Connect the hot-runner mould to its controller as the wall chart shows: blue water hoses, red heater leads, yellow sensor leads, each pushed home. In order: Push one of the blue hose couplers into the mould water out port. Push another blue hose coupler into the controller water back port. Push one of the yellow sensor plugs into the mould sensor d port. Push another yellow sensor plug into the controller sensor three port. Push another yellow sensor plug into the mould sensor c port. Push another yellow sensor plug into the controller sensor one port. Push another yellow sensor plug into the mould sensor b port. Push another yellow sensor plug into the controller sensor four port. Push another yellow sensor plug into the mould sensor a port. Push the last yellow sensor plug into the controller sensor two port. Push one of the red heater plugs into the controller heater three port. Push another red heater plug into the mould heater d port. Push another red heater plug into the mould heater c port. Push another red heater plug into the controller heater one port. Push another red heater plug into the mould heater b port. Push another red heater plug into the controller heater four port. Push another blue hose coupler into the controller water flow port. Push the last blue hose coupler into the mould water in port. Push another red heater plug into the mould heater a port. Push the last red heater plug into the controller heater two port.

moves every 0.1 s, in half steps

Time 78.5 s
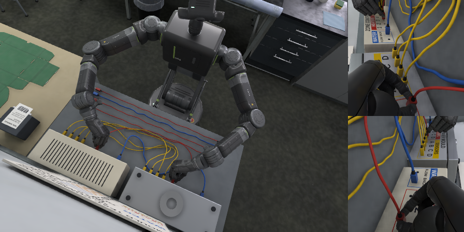C564 R432721307475571434592497462000t514537624i516558626m506545564r490543557l478541552e416695421 L522722268472570435593504464000t516463624i517442625m507456564r490457557l478458551e616697337

R492502489r500500499 L498500486500502500500m500499499r500500499
R490502489t505533484m500500499l500501499 L497500483
R489502486 L498500481
R487502485497502501500 L497500479
R486502482 L495502478
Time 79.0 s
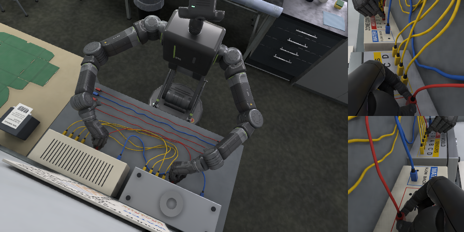C564 R432721305476571434592496462000t514537624i516558626m506545563r490543556l478542551e418695419 L521722266471571436593505463000t516463623i517442625m507455563r490457556l478458551e614698336

R486502482 L496500480
L497502479
R485502484
hold
hold
R495502497 L500502496
